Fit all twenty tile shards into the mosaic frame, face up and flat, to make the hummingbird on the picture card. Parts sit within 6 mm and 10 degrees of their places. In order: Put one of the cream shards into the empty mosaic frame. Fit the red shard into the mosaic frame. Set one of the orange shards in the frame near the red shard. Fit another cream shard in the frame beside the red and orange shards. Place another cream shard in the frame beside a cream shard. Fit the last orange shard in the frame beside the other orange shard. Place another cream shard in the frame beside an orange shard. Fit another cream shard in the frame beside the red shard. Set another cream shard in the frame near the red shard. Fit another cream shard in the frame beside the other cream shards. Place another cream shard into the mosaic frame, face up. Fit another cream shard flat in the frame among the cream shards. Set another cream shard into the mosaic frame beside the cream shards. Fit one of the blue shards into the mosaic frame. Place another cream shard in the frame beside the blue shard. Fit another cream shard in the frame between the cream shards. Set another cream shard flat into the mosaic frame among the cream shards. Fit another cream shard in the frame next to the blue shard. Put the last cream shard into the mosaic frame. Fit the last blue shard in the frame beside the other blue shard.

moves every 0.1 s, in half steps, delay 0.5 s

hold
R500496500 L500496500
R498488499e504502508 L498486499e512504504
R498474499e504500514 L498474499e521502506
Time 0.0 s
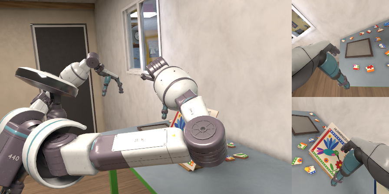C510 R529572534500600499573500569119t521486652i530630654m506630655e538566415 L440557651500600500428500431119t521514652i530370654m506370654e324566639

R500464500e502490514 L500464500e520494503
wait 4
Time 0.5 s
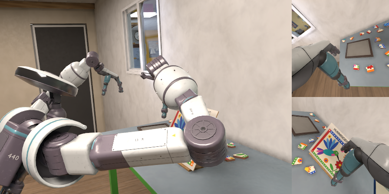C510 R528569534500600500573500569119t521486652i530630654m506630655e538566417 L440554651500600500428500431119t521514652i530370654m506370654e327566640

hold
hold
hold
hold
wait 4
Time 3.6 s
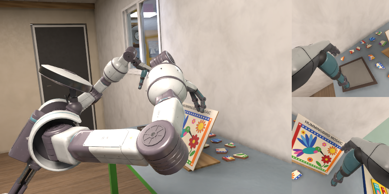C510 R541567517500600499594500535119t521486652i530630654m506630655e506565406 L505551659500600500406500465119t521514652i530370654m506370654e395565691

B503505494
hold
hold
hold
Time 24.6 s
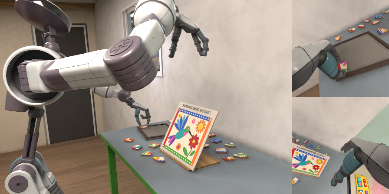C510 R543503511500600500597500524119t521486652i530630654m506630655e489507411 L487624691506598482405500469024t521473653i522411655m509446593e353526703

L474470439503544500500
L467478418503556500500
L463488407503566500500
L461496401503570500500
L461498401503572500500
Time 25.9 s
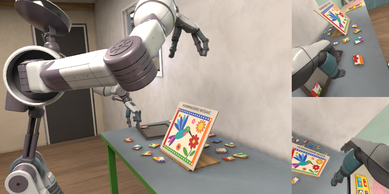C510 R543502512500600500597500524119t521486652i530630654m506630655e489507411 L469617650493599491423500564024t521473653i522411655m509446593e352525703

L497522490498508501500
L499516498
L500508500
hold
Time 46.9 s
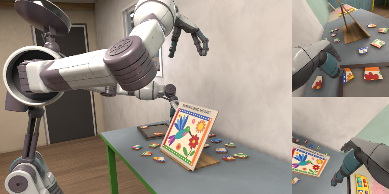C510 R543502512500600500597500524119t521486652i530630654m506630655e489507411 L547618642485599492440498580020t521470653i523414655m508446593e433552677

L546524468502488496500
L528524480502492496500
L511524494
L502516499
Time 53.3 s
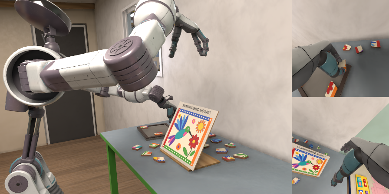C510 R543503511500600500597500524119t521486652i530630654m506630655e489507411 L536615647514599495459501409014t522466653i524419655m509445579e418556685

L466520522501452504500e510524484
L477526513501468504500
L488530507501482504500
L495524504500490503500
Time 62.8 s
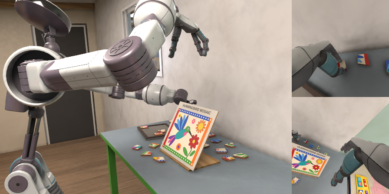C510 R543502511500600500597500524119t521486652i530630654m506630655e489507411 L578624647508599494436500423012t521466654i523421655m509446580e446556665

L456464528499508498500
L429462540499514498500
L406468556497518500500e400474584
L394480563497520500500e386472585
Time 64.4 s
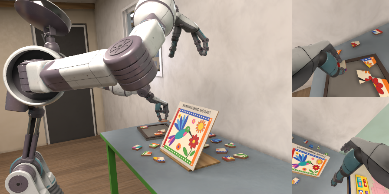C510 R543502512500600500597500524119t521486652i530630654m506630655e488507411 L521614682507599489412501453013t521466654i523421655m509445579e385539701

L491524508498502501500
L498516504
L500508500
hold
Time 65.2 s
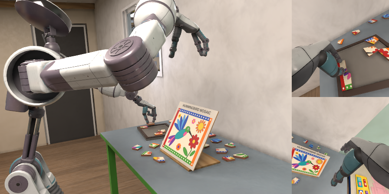C510 R544503511500600500597500524119t521486652i530630654m506630655e489507411 L500622694505599486406500465013t521466654i523421655m509445579e364531704

L504510505
L504510502498502501500
L503506500
L500506500500500500500
L497510500
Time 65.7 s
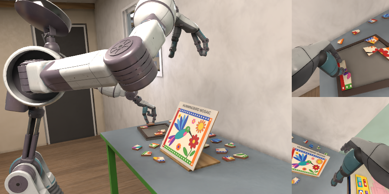C510 R543502511500600500597500524119t521486652i530630654m506630655e489507411 L500622694505599486406500465013t521466654i523421655m509445579e364531704

L499508498
L497506497
hold
L498502501
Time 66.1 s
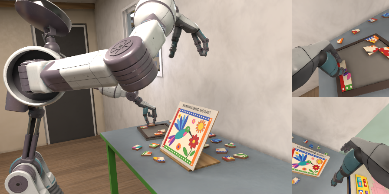C510 R544502512500600500597500524119t521486652i530630654m506630655e489507411 L501624694505599485406499466013t521466654i523421655m509445579e365532704

L500502503
hold
L498502501
hold
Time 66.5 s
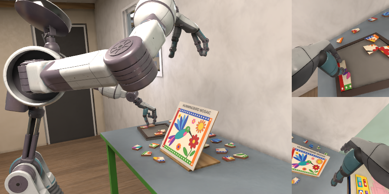C510 R543502511500600500597500524119t521486652i530630654m506630655e489507411 L500626694505599486406500466013t521466654i523421655m509445579e365532703

hold
hold
L500502500t502481494i503517494m500499501
Lt501490497i501507497m500500506
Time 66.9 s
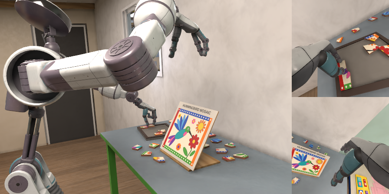C510 R543502511500600500597500524119t521486652i530630654m506630655e489507411 L500626694505599486406500466013t521466654i523421655m509445579e365533703

L500502500t500501499i499496499m500500507
Lt500505500i498492500m500502510
L500496500t500506500i498492500m499501508
L500490500i499495500m499500506
L500484500i500499500
L500482500
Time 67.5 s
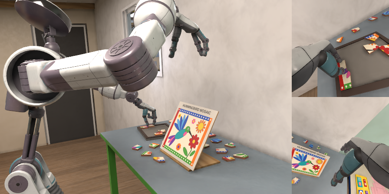C510 R543503511500600500597500524119t521486652i530630654m506630655e489507411 L500627694505599486406500466013t521466653i524420655m509445581e365533703

L500486500m500500501
hold
hold
hold
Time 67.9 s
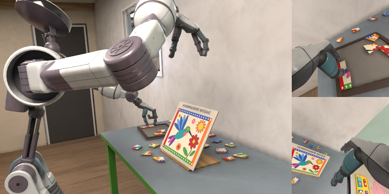C510 R543503511500600500597500524119t521486652i530630654m506630655e489507411 L500625694505599486406500466022t521471653i522412655m508446592e364532704

L507492499500496500500t500497500i500504500
L518482500500490500500i500503500
L542476504501478502500t501491498i501509498m500500497
L566476511501464502500t500498500i500502500m500499500e559520496
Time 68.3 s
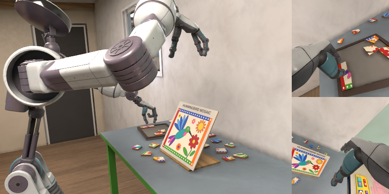C510 R543503511500600500597500524119t521486652i530630654m506630655e489507411 L500623694505599486406500466022t521472653i522412655m508446593e364531704

L589484515504452502500t500498500i500503500
L604492516504444502500t501493499i501508499m500500498
L609500514504440502500t500501500i500501500m500500501
L609500517504440502500t500503501i500496501
L609500517505440503500i499494501e639540452
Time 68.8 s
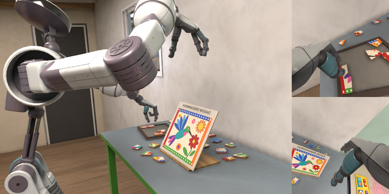C510 R543502512500600500597500524119t521486652i530630654m506630655e489507411 L504620695506599486409499458016t521468653i523417654m508446592e367533703

L605504515505442503500e642530444
L593510512507450502500
L573520510507460502500i500499500
L548524508504474502500
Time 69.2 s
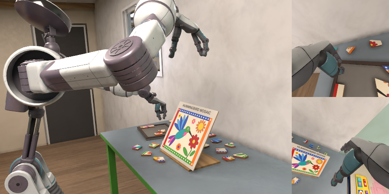C510 R544503512500600500597500524119t521486652i530630654m506630655e489507411 L525618698509599489432499427008t522463652i524423654m508446591e388542700

L527524504503484500500
L509522505
L504516502
hold
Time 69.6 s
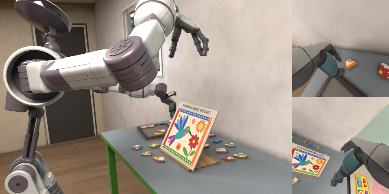C510 R544503511500600499597500524119t521486652i530630654m506630655e489507411 L548619702510599495470499405016t522468653i523417655m508445593e421550686

hold
hold
hold
hold
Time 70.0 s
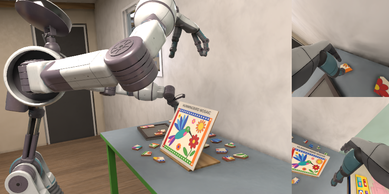C510 R544503511500600500597500524119t521486652i530630654m506630655e489507411 L554623703510599497480499402016t522468653i523417655m508445593e427553682

L498510501
L498522501
L500528500
L502526499
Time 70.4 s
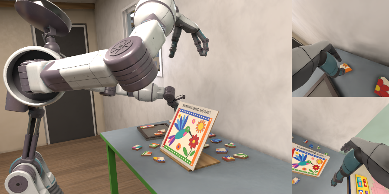C510 R544503511500600500597500524119t521486652i530630654m506630655e489507411 L554624703510599498480500402016t521468653i523417655m508445593e427553681

L500520500
L500512500
L500504500
hold
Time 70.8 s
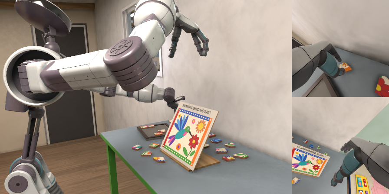C510 R543503511500600500597500524119t521486652i530630654m506630655e489507411 L554628703510599498479500402016t521468653i523417655m508445593e427555681

hold
L500502500
hold
hold
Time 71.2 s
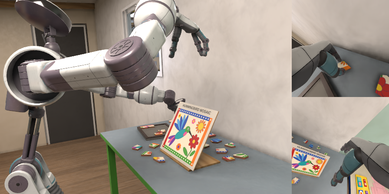C510 R543502511500600500597500524119t521486652i530630654m506630655e489507411 L554631703510599498479500402016t521468653i523417655m508445593e427556680

Lt500497500i500502500
Lt500494500i500505500
hold
Lt500494500i501506500
Lt500494500i501506500
Lt500498500i501506500
Lt500500499i501507499
Lt500494498i501505498
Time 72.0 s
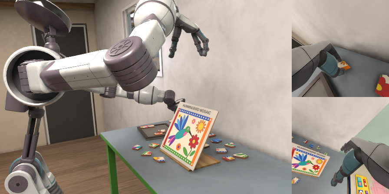C510 R543502511500600500597500524119t521486652i530630654m506630655e489507411 L554631703511599498479500402013t522465654i523419655m508445593e427556680

Lt501486496i502511496m500500497
Lt501478494i502517494m500501496
Lt502477493i503520493
L500496500m500500496e503490500
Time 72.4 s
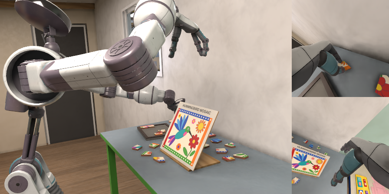C510 R543503511500600500597500524119t521486652i530630654m506630655e489507411 L554631703511599498480500402008t522463654i524424655m508445593e427556680

L500488500m500500496e503486503
L501476502m500500496
L499472498500500503500m500500496
L500468500
L502474499m500500496
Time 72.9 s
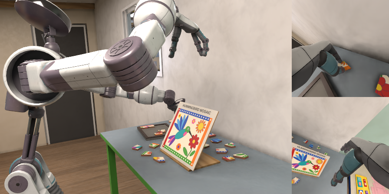C510 R543503511500600500597500524119t521486652i530630654m506630655e489507411 L554631703511599498480500402007t521462654i524423655m508446590e427556680

L500490500
L500496500m500500497
Lm500499498
hold
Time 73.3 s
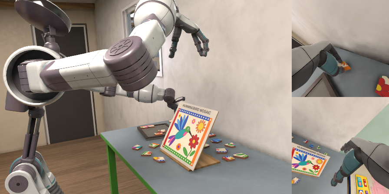C510 R543502512500600500597500524119t521486652i530630654m506630655e489507411 L554625703510599498480500402007t521462654i524423655m509446584e427553681

L499498498
L497490493500498500500
L490480482499494498500
L477468456499488498500
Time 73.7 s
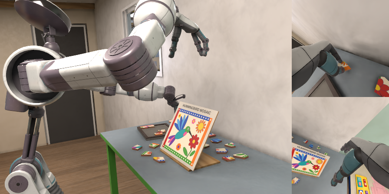C510 R543503511500600500597500524119t521486652i530630654m506630655e489507411 L554623703510600498480500402007t521462654i524423655m509446580e427552681

L460466429500480500500
L449474405500472500500e489502506
L443486392499468498500e496510501
L442496387499468498500e501520492
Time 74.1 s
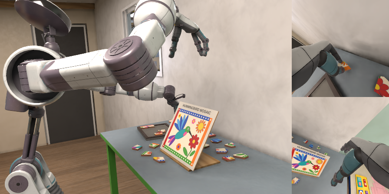C510 R544502512500600500597500524119t521486652i530630654m506630655e489507411 L553621701510599498482500402008t521462654i524423655m509445579e426552682

L440502389500468500500e509528482
L440504389500468500500e515530477
L442508390498468501500e520536474
L451512405498472501500e520536471
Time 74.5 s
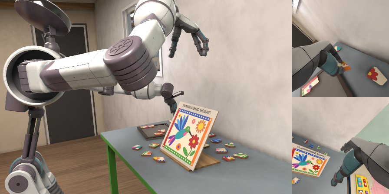C510 R543503511500600500597500524119t521486652i530630654m506630655e489507411 L543615683514599500500500400008t521462654i524423655m509445579e423552684

L461520423498478501500e524514478
L475526451500484503500e521498488
L484526471500490503500e515500490
L493524488e507504492
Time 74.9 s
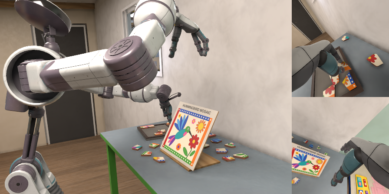C510 R543503512500600500597501524119t521486652i530630654m506630655e489507411 L530615659516599503523499403008t520462654i524423655m509445579e425559680

L497516497
L500510500
hold
hold
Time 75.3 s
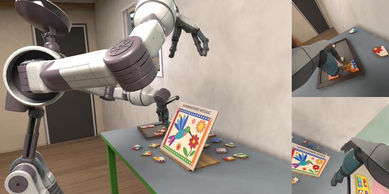C510 R543503511500600500597500524119t521486652i530630654m506630655e489507411 L525619648516599505535500406008t520462654i524423655m509445579e428561678

hold
hold
L500504497
L499508496500498500500
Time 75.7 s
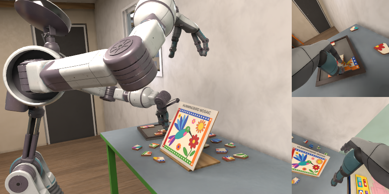C510 R543503512500600500597500524119t521486652i530630654m506630655e489507411 L524622647515599505536499407008t520462654i524423655m509445579e428562676

L499510496
L500510497
L501508502
L501506504
hold
L500502500
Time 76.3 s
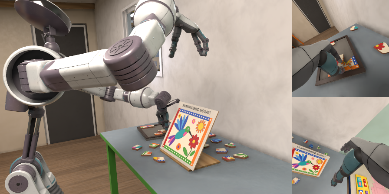C510 R543502511500600500597500524119t521486652i530630654m506630655e489507411 L524623647515599505536499407008t520462654i524423655m509445579e429562676

L499502498
L499504498
hold
hold
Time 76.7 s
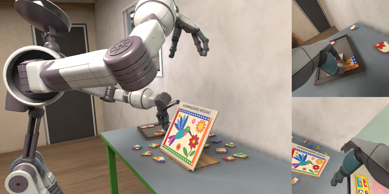C510 R543503511500600500597500524119t521486652i530630654m506630655e489507411 L524625647515599505536499407008t520462654i524423655m509445579e429563676

hold
L500502500t502480494i502518494
Lt502490497i501508497m500499504
L500502500t501502499i499497499m500503508
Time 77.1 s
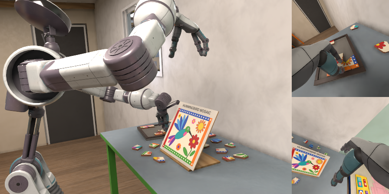C510 R543503511500600500597500524119t521486652i530630654m506630655e489507411 L524626647515599505536499407008t520462654i524423655m509445579e428563676

Lt501506500i499493500m500501507
L500496500t501507500i499492500
L499490498i499494500m500500503
L500484500t500502500i500498500m500500503
L500482500
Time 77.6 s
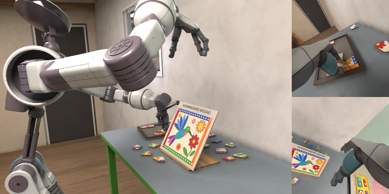C510 R543503511500600500597500524119t521486652i530630654m506630655e489507411 L524626647515599505536499407008t521462653i524422655m509445583e428563675

L500486500i500501500m500500503
Lm500500503
hold
hold
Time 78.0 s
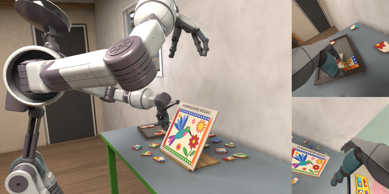C510 R543503511500600500597500524119t521486652i530630654m506630655e489507411 L524624647515599505536499407018t521469653i523415655m509446589e428563676

L495490494e503482507
L486482486e507464515
L465472469e508444522
L444474450500502500500e506434523
L432480429498510501500e504446517
